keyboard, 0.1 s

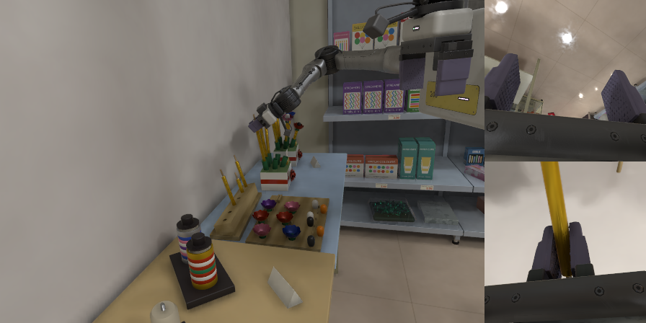R 24 238 1200, -78 56 29, -19 23 -95, 13. L 298 59 507, 0 100 0, -1 0 100, 94. Base. Camera 525, -3 30 95, 100 9 0

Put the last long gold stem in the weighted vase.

R> f2 w1 x2
